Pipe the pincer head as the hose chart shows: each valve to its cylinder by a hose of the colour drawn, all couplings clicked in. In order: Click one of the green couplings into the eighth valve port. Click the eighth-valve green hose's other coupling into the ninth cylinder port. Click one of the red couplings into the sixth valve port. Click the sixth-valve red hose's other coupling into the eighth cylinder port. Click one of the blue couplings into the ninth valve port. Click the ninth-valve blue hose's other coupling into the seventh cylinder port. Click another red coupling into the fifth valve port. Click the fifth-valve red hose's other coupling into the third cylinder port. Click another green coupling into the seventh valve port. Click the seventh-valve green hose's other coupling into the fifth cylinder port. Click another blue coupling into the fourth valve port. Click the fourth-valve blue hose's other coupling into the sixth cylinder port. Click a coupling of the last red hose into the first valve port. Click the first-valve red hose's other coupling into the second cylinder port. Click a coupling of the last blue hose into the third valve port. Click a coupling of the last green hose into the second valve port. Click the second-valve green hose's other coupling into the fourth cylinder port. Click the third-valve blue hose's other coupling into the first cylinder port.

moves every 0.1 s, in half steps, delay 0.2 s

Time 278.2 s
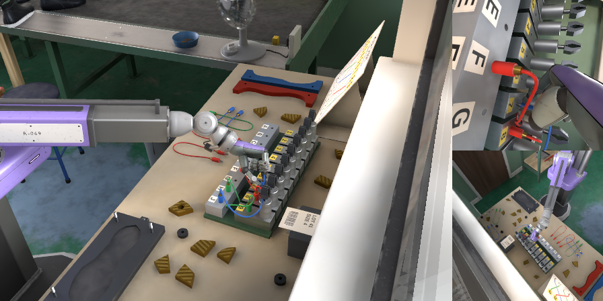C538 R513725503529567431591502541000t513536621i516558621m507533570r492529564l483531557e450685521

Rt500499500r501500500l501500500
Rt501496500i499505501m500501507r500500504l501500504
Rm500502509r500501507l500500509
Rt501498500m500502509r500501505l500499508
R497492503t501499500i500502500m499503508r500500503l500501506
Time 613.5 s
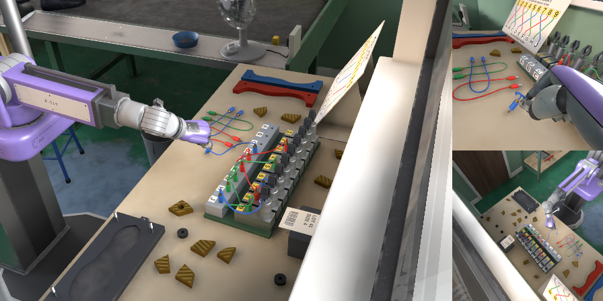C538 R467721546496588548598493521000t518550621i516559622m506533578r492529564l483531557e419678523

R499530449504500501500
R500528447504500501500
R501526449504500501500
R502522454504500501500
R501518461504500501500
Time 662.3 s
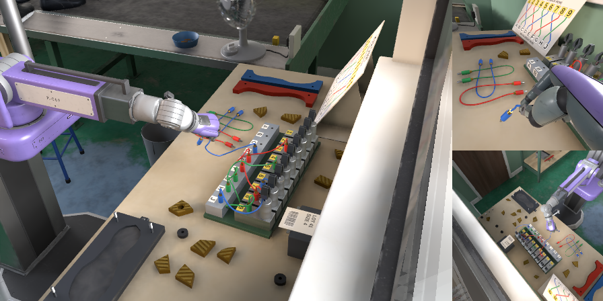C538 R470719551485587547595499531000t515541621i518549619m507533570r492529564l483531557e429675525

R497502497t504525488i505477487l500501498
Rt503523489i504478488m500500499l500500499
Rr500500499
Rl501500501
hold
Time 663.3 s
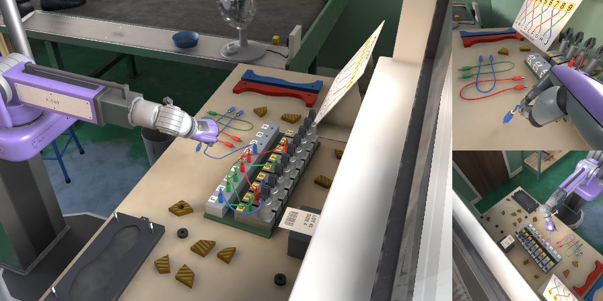C538 R470720551485587547595500531000t515541622i518550619m507532570r492529563l483531556e429676525

R498500498502500500500
R493510487504504501500
R490524474507510503500
R486532464507514503500
R486534458509514502500
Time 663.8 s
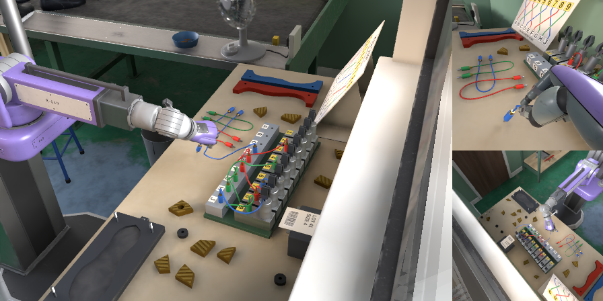C538 R469722549485585550596500528000t515541622i518550619m507532570r492529563l483531556e427679522

R486534456509514502500
R487534454508514500500
R487532454508514500500
R489530451509512502500
R491528451509512502500
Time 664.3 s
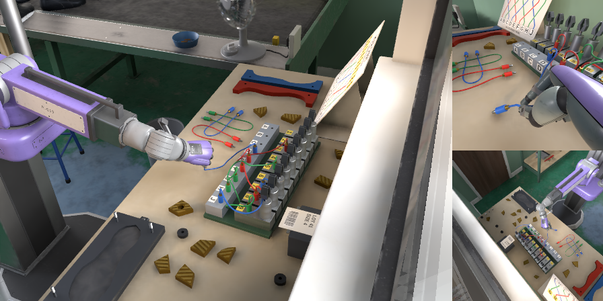C538 R466731538491581558599500516000t515541622i518550619m507532570r492529563l483531556e422688513

R491526451508510500500
R491520459506508501500
R492514467504506501500
R496508482
R498502492
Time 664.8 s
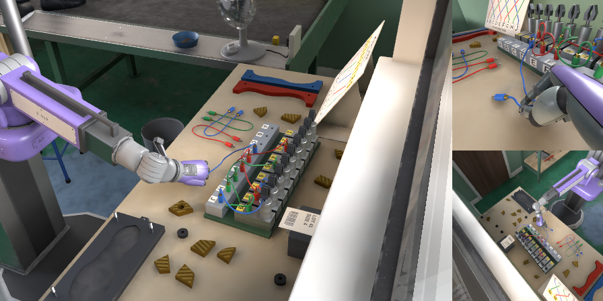C538 R464737527495577564600500507000t515541622i518550619m507532570r492529563l483531556e419695504

hold
hold
hold
Rl500500501
Rt503519491i503482491m500500502r499500502l500500502
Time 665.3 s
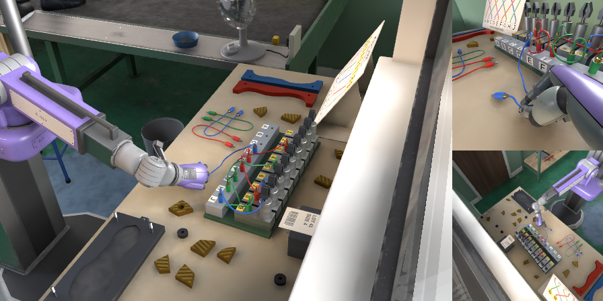C538 R465737526495577564600500507000t515541622i518550619m507532570r492529563l483531556e419695503

Rt501507496i500496498m500500503r499501505l500500505
Rt500496499i498509502m500501511r499502512l500500509
Rt501493500i498512503m500502510l500502513
Rt502493501i498513503r500501506
Rt501496501i499507502m499503508r500501503
R496498499i500502500r500501502
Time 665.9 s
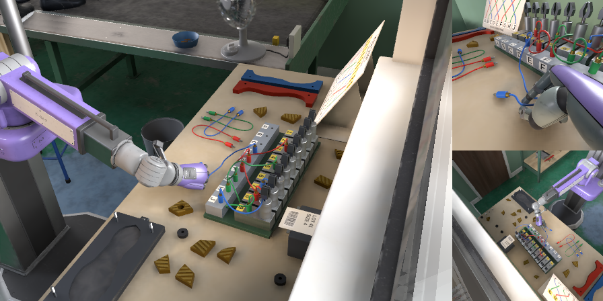C538 R465737526495577564600500507000t515536621i516559622m507534580r491530575l482531567e419695503

R494498499
R495490497i500499500r500500501
R498480492t500501500i500504501
R498462490t500509497i500498499m500500499r500499499l501500499
R498448490t499499500i499502500m500501500r500500499l501500500
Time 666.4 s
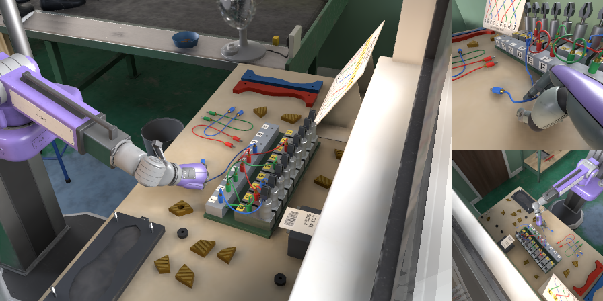C538 R464736526495577564600500507001t515533622i516563622m506536587r491532578l482532570e418694503

R499456494t500499500i500501500
R500478498t501507498i501494499m500499499r500500498l501500499
Rt503520491i504479494m500498496r500499496l501499497
Rt505530483i506468487l501499496
Rt503520488i504478490m500498496r500499496l502499496
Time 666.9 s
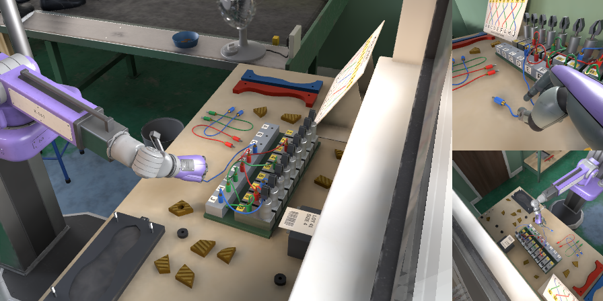C538 R464728525495577564600500507000t516539620i516560622m506536586r492531577l482532569e418688502

Rt498488504i498509502m500500502r500501503l500501502
Rr500501503l499501505
R498498502502504500500t499486504i499512503l499501505
R499500506504508499500t500489502i499510502m500501502r500500501
R499502513504512499500i499506501
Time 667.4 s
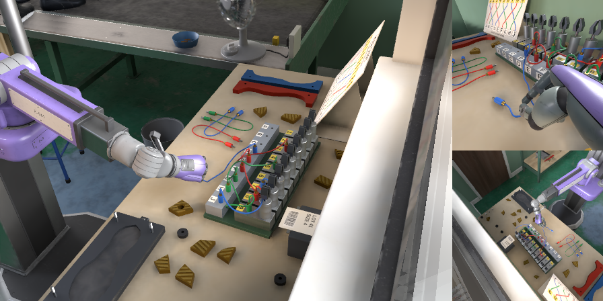C538 R464728525496577564600500507000t515534621i516562622m506536586r492531577l482532570e418688502

R501504520506514501500
R501504524508518500500t500499500
R501504524508520500500i500499500
R501504522506518499500
R500502518506516499500
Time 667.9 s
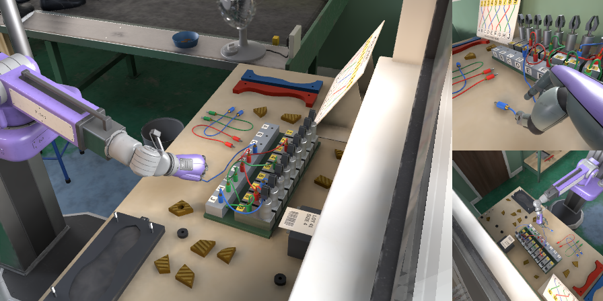C538 R465729529503573568600500495010t515527622i515568623m506537587r492531578l482532570e414690508

R499502513504510499500
hold
hold
hold
R504512528500498492500
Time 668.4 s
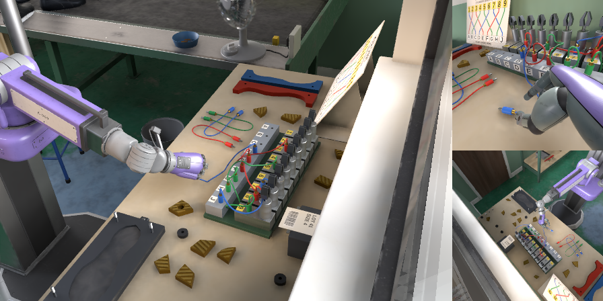C538 R465729532510571570599500486009t515527622i515567623m506537587r492531578l482532570e411691512

R509526555499496486500
R508534560499498488500
R504530544t500502500i500498500
R500528527
R499524515t500506498i501493499m500499498r500499498l501500499
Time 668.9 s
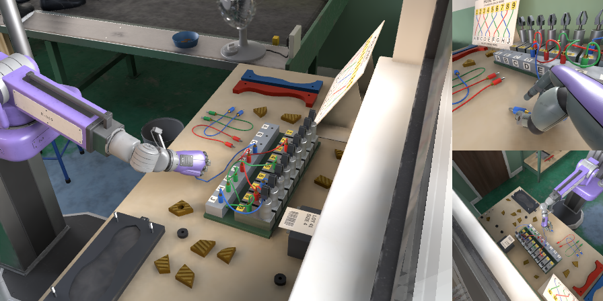C538 R467735543514570570599493487009t515528622i515567623m506537587r492531578l482532570e411698520

R499522504t499501500i500499500m500500499r499500500l501500500
R500518500t500502500i500498500
R500514500t498499501i500502500m500500501
Rt495498501i500501500
Rt495500500i500496499r500500499
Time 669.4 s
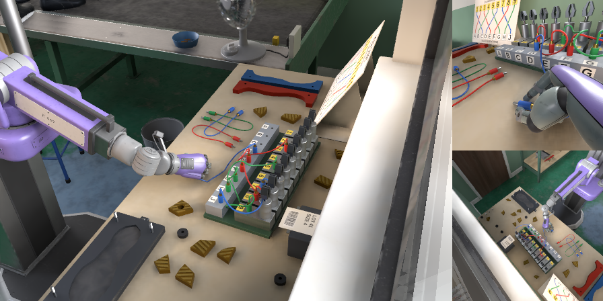C538 R467740544514570570599493487002t520533621i516563622m506536586r491531578l482532570e411701521

Rt496504499i501491498m500499497r501499496l501500498
Rt496509497i502486497m500498496l502499496
Rm500498496r500499496
Rt496509498i501488497m501498496r500499496l502499496
Rt496510497i501488496m501498496r500499496l501499496
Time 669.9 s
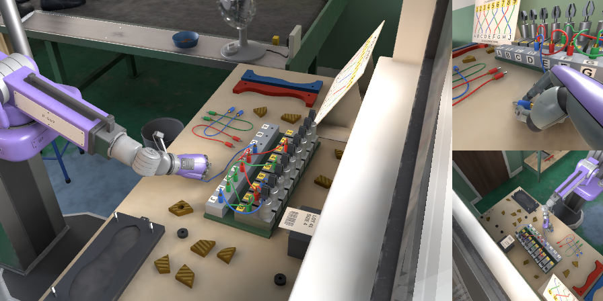C538 R467740544514570570599493487000t520535620i517559622m506534583r492530575l483531566e411702521

Rm501499496r500499496l501499496
R498508500t496510497i502487496m500499496r500499496l501500496
Rm500499496r500499496
Rm500499496r500499496l501500498
Rt496510497m500499496r500499496l500500498
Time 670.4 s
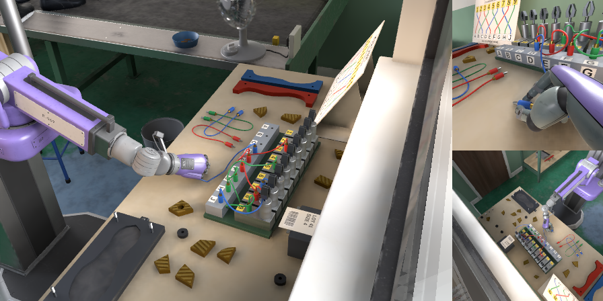C538 R467740544514570570599493487000t520535621i516559622m507533577r492529570l484530560e411702521

R500506502
R500502502m500500497r500500496l500501499
R500498500
R498492500
R498476500m500501497r500500497l500501500
R500460500t498509497i502489497
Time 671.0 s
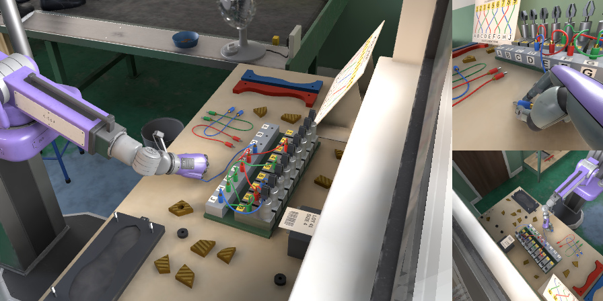C538 R467739544514570570599493487000t518535621i516559622m507532572r492528566l483531557e411701521

R503440497t499505498i501493498m500500499r500501498
R507424496498498498500t500504499i501495499m500500502l501500502
R515406494487492495500t500505499i501494499m500500504r499501501l501500503
R521398493477488491500t500507498i501493498m500500503
R515428494482490492500t500509497i501492498m500500501r499500499l501500501
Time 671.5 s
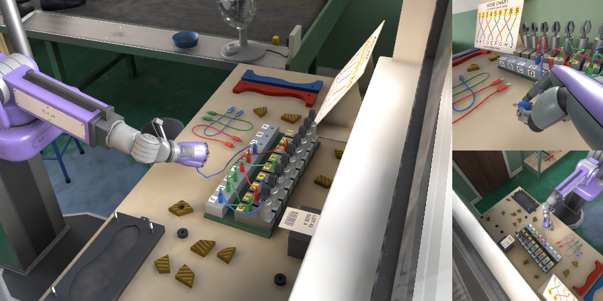C538 R469723544513573567599492490000t516533622i517559622m507533572r492529565l483531558e412687521

R505470497t501511496i501491497m500500498
Rt501512496i501490497m500500497r500500497l501500499
Rt501507498i501493499
Rt501505499i501495499m500500501r500500499l501500501
Rm500500503r500500501l501500503
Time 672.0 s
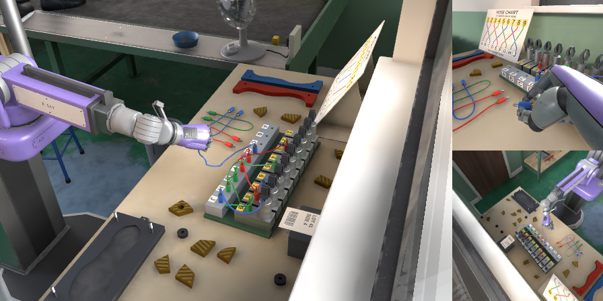C538 R471715543513578562599488495000t516534622i516559622m507533571r492529565l483531557e415679522

Rt501505498m500500504l501500504
Rt501506498r500500501
R505484497493498497500t501507498
R521448491477488491500t501508498
R534422486462480484500m500500499r499500498l500500501
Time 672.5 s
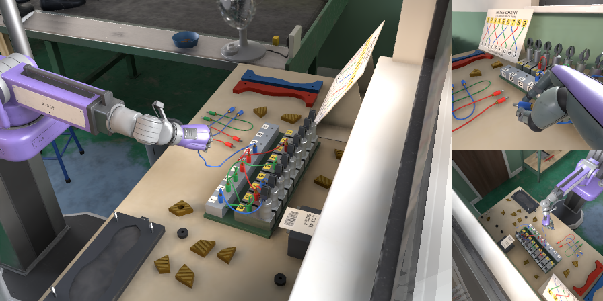C538 R471714543513578561599487495000t516533622i517558622m507532575r492529568l483531560e415678522

R541420482452476480500
R541434480452474480500t501508497i501494498l501500500
R540446478452474480500t501510496i501492498m500500498r500500497l501500499
R537458475454476480500t501511496i501490497m500500497
R537468475454476478500t501512496i501488497r500500497l501500499
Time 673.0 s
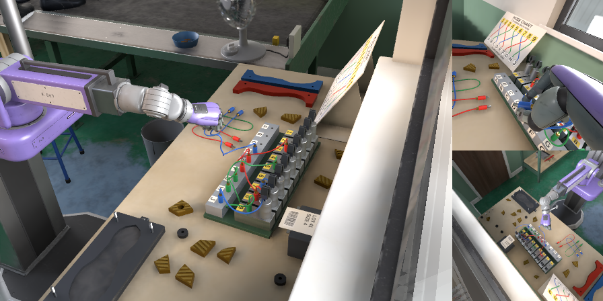C538 R483697537518595527593475526000t516535621i516559622m507533573r492529566l483531559e425660522

R539478473452476480500t501513495i502486495m500500498r500500497l501500499
R542486470452476480500t502514494i503484495
R544494467452476480500m500500499
R546500467452476478500i502485495
R550506466452476478500
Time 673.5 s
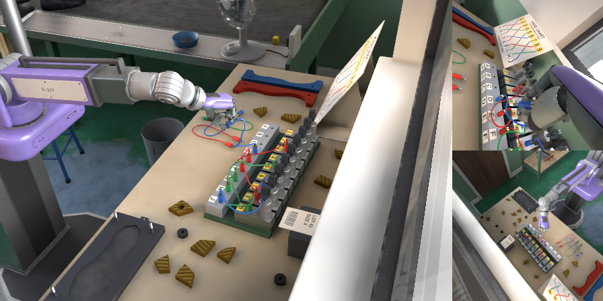C538 R493693529531595496582476552000t517535621i517558622m507533571r492529565l483531557e433654522

R556514465452476480500
R561528463452476480500
R563544463452476480500
R559562464457480481500
R549574470470486486500
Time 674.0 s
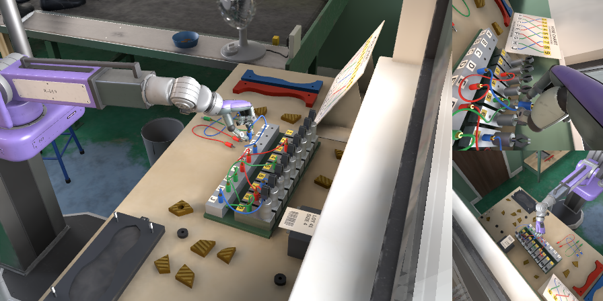C538 R508698519550580468564490576000t517534621i516558621m507533570r492529565l483531557e444660521

R536580477484492491500
R524574486
R512562491
R505550495t501513495i502488496
R502534498t500508497i501493498m500500499
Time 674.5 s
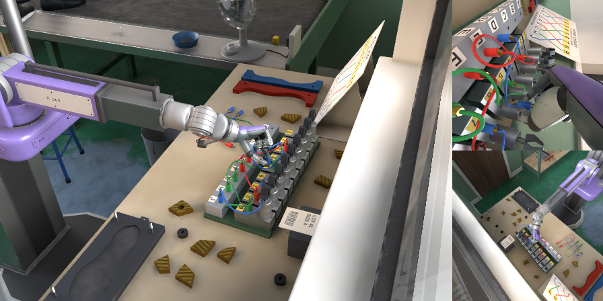C538 R518717514558571461558497581000t517534621i516558621m507533570r492529565l483531557e451677518

R498518498t500506499i501495499m500500501
Ri501494499l500500501
Rt499506498i501493498m500500502r499501499l500500502
Rt499507498i501492498m500500502r499501500
hold
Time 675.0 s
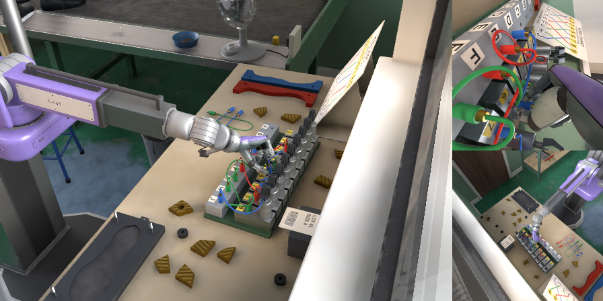C538 R518721513558571461559497581000t516534622i516559622m507533571r492529565l483531557e451681518

R498500500505500497500
R496504501511500493500
R496508499509500494500
R496508499
R498506498
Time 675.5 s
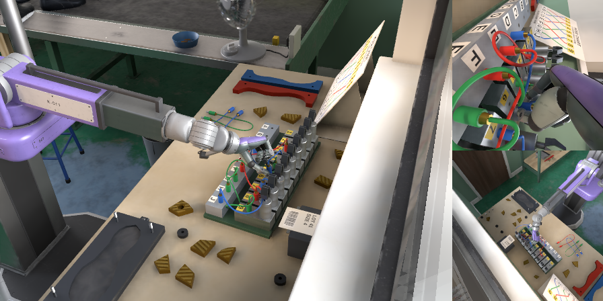C538 R518722514560571464558492581000t515533622i516558621m507533573r492529565l482531558e450684517

R498502500
R498502500
hold
hold
R500496500
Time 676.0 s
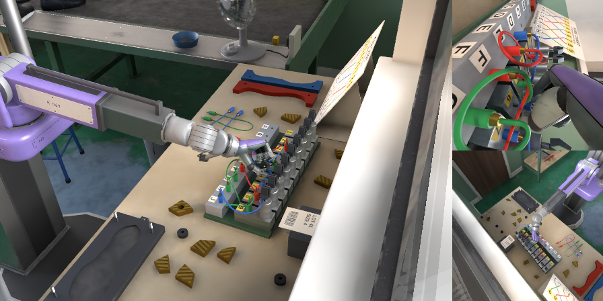C538 R518724514560571464558491581000t515533622i516558621m507533573r492529565l482531558e450685517

R500494502
hold
R498498500
R498502500
hold
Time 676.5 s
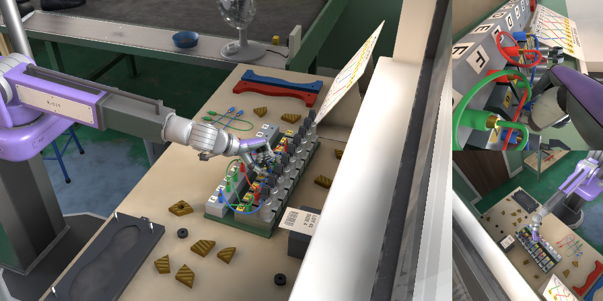C538 R518724514560571464558491581000t515533622i516558621m507533573r492529565l482531558e450685517

R498500500
R498500498
hold
Rt502510497i502491497
Rt502512496i502489497m500500499r500500498l501500500
